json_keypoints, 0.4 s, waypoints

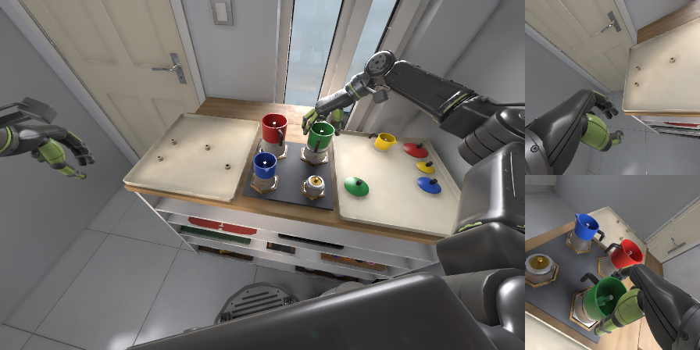R 546 -317 132, -1 0 -100, 32 95 0, 94, tips 15 -8 124, 24 101 126, 6 101 125, -10 40 66, -22 39 60. L 446 334 204, 1 -1 -100, -99 -17 -1, 31, tips 16 -24 124, 23 -69 125, 6 -70 125, -10 -40 66, -21 -39 59. Base. Camera 98 -16 502, 62 -13 -77, -20 -98 0
{"right": {"points": [546.6, -317.9, 251.8, 527.6, -371.4, 131.7, 564.4, -263.4, 132.0], "thumb": [14.9, -7.6, 124.4], "index": [23.9, 101.3, 125.5], "middle": [6.4, 101.5, 125.0], "ring": [-9.8, 40.3, 66.0], "little": [-21.6, 38.9, 59.7]}, "left": {"points": [444.8, 335.7, 324.1, 420.8, 329.9, 204.0, 470.6, 338.3, 204.3], "thumb": [15.5, -23.8, 124.0], "index": [23.5, -69.0, 125.4], "middle": [6.2, -69.6, 125.1], "ring": [-9.7, -40.4, 65.8], "little": [-20.9, -38.8, 59.4]}, "base": [0.0, 0.0, 0.000]}

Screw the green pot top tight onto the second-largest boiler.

{"right": {"points": [546.7, -318.4, 253.7, 530.7, -360.6, 133.6, 561.4, -275.2, 133.8], "thumb": [14.9, 3.9, 124.1], "index": [23.9, 89.1, 125.2], "middle": [6.4, 87.9, 125.1], "ring": [-9.8, 40.4, 66.1], "little": [-21.4, 38.9, 59.7]}, "left": {"points": [444.8, 335.7, 324.0, 421.0, 330.0, 203.9, 470.6, 338.4, 204.2], "thumb": [15.5, -23.9, 124.0], "index": [23.5, -68.9, 125.4], "ring": [-9.8, -40.0, 65.3], "little": [-20.6, -38.8, 59.4]}, "base": [0.0, -0.1, 0.000]}
